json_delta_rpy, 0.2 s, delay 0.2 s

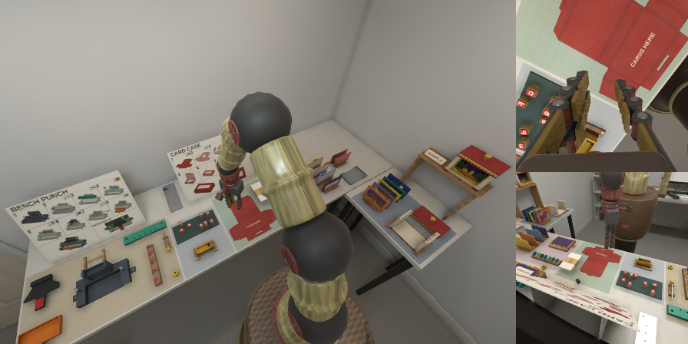R 546 -28 159, 0 -1 -100, -86 -51 1, 32. Camera 45 151 1007, 55 -34 -76, -52 -86 0

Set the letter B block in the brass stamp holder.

{"arm": {"position": {"x": 17.1, "y": 46.3, "z": -23.1}, "rotation": {"roll": -0.1, "pitch": -0.4, "yaw": -11.3}}}
